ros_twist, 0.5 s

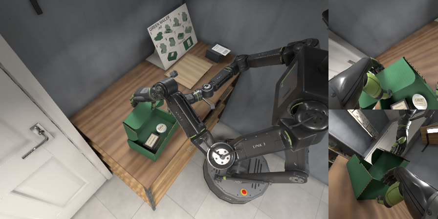R 543 158 930, 46 52 -72, 47 54 70, 40, tips 15 19 124, 21 75 125, 4 74 125, -12 75 122, -27 77 109. L 652 269 1090, 7 0 -100, -99 9 -7, 58, tips 15 -7 125, 21 -79 126, 4 -80 125, -12 -80 122, -27 -79 110. Base. Camera 367 703 1770, 23 -53 -82, -92 -40 0

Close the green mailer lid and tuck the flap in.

right_twist: {linear: {x: 0.000, y: 0.000, z: 0.000}, angular: {x: 0.00, y: 0.00, z: 0.00}}
right_gripper: {position: 0.025}
right_thumb: {thumb_x: 0.000, thumb_y: 0.000, thumb_z: 0.000}
right_index: {index_x: 0.000, index_y: 0.000, index_z: 0.000}
right_middle: {middle_x: 0.000, middle_y: -0.001, middle_z: 0.002}
right_ring: {ring_x: 0.000, ring_y: 0.000, ring_z: 0.000}
right_little: {little_x: 0.000, little_y: 0.000, little_z: 0.000}
left_twist: {linear: {x: -0.007, y: 0.000, z: -0.001}, angular: {x: 0.00, y: 0.01, z: 0.00}}
left_gripper: {position: 0.043}
left_thumb: {thumb_x: 0.003, thumb_y: -0.026, thumb_z: -0.006}
left_index: {index_x: 0.000, index_y: 0.011, index_z: -0.002}
left_middle: {middle_x: 0.000, middle_y: 0.000, middle_z: -0.002}
left_ring: {ring_x: 0.000, ring_y: -0.008, ring_z: -0.001}
left_little: {little_x: 0.000, little_y: 0.003, little_z: -0.001}
cmd_vel: {linear: {x: 0.000, y: 0.000}, angular: {z: 0.000}}
